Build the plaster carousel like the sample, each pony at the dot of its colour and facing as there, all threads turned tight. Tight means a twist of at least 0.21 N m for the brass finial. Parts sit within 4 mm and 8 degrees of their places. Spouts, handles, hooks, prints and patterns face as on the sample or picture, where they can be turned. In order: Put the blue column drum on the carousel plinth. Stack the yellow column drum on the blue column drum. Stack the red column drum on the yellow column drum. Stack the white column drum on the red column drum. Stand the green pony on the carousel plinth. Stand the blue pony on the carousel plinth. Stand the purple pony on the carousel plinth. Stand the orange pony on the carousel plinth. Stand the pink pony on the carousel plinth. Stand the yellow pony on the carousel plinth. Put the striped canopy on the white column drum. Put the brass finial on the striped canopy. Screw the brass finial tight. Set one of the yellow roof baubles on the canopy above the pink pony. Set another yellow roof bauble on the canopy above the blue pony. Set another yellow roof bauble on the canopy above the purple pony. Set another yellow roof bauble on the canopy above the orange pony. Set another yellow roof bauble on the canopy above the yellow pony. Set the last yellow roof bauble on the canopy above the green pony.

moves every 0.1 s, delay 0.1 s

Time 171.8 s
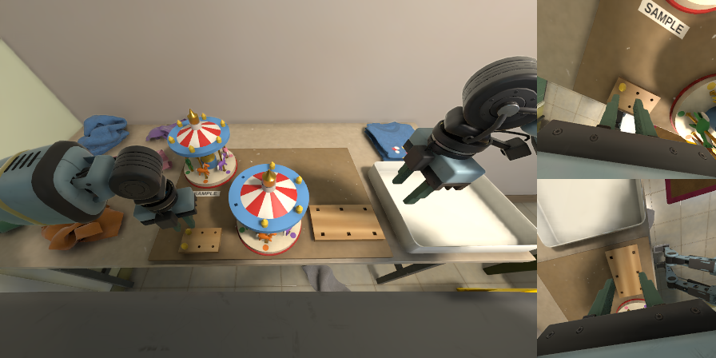C552 R574582309500600500501500400043e634528261 L441614303500600500597500526026e371553274 E500551

L497508502
hold
L500500500
hold
L500502500e502496502
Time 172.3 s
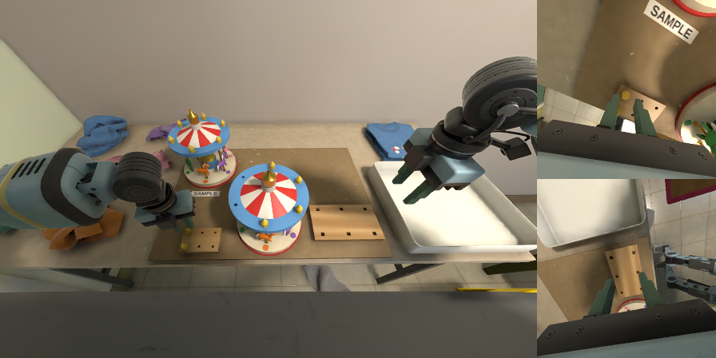C552 R574582309500600500501500400043e634528262 L440617304500600500597500526026e370554272 E500551

L500508500e501500501
L500515500e502506500
L500520498
L500518499
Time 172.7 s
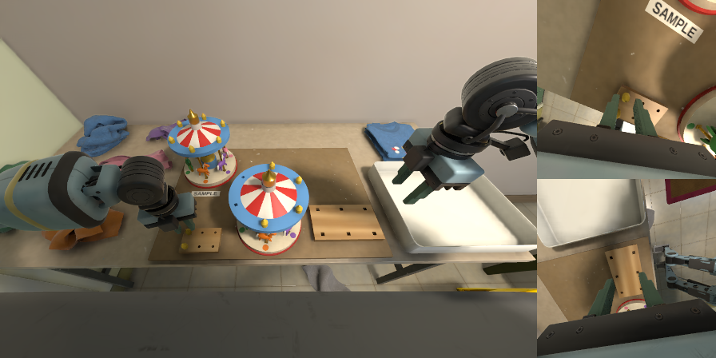C552 R574583309500600500501500400043e634528262 L440621304500600500597500526026e370555272 E500551

L500511500
hold
hold
L500500500500499500474
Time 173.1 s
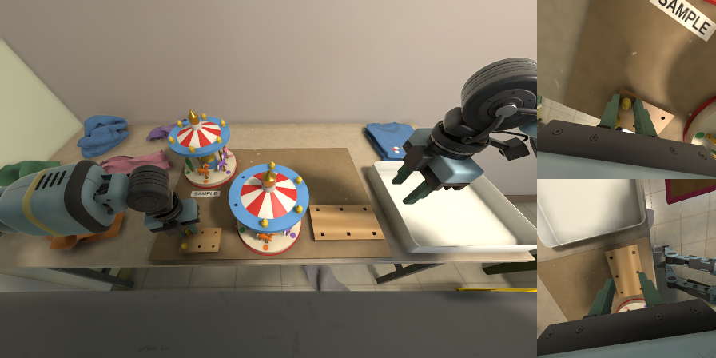C552 R574583309500600500501500400043e634528262 L440626304500600500597500526026e371558272 E500551

hold
L500500500500500500500
hold
hold
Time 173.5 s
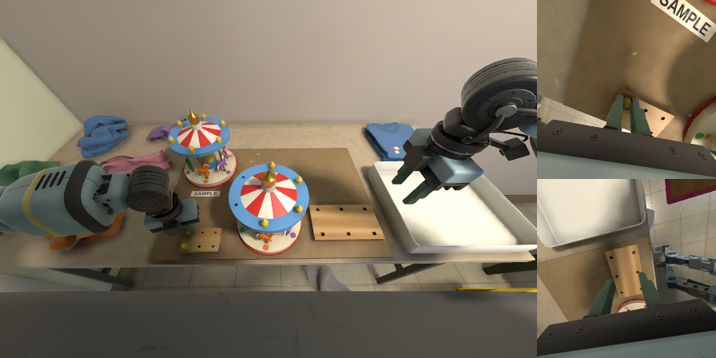C552 R574583309500600500501500400043e634528262 L440626304500600500596500527014e371558272 E500551

L500496500
L500491500
L500487500
L501484500
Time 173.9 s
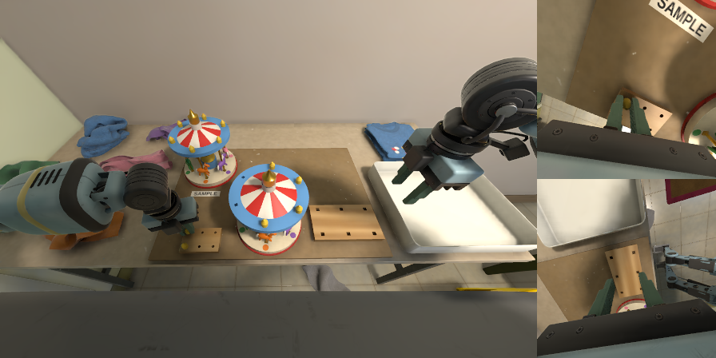C552 R574583309500600500501500400043e634528262 L440623304500600500596500527014e371557272 E500551

L505479503500499500500
L511474507500497500500
L521468511499494500500
L529463515499492501500e524485529
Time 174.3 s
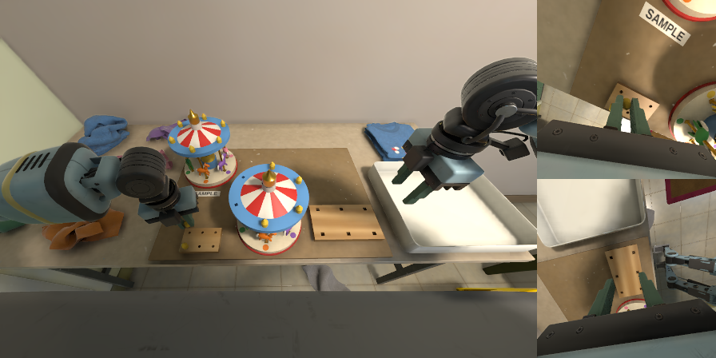C552 R574583309500600500501500400043e634528262 L442615305500600501596499529014e372554275 E500551

L534460518500491501500e530482532
L536460520500491500500e533482531
L537462519500490500500
L538463520500490500500
